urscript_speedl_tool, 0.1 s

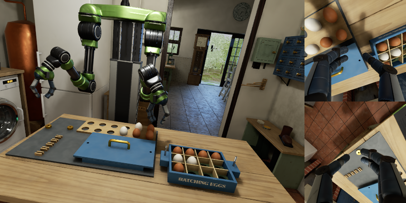R -555 321 868, -9 99 -11, 64 14 76, 25, tips 0 -22 145, 12 20 146, -12 20 146. L 66 347 761, 6 100 -4, 83 -8 -56, 34, tips 0 26 145, 12 -25 147, -12 -25 147. Base. Camera 501, 4 32 95, 99 -12 0

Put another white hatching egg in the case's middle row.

speedl(in_tool([0.000, 0.000, 0.000, 0.00, 0.00, 0.00]), a=5) # right
rq_move(204) # right
set_thumb([0.000, 0.000, 0.000]) # right
set_index([0.000, 0.000, 0.000]) # right
set_middle([0.000, 0.000, 0.000]) # right
speedl(in_tool([-0.091, -0.254, -0.006, -0.02, -0.06, 0.44]), a=5) # left
rq_move(187) # left
set_thumb([0.000, 0.000, 0.000]) # left
set_index([0.000, 0.000, 0.000]) # left
set_middle([0.000, 0.000, 0.000]) # left
set_base([0.000, 0.000, 0.00])
